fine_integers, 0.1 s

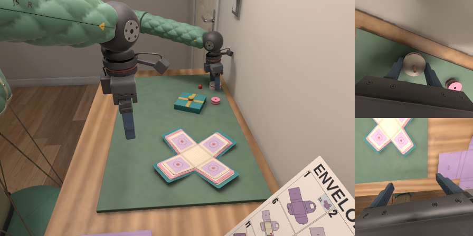R 627 -394 247, 0 0 -100, 0 -100 0, 110. L 1034 105 31, 14 0 -99, 0 -100 0, 54. Base. Camera 641 -875 586, 17 79 -59, 98 -21 0
62659,-39352,24701,-31394,-11,25,11000,103365,10451,3086,31307,-25,2160,5365,0,0,0

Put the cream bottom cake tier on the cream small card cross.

62667,-39345,24702,-31387,-11,33,11000,103421,10437,4493,31294,-26,2177,5106,-2,2,0
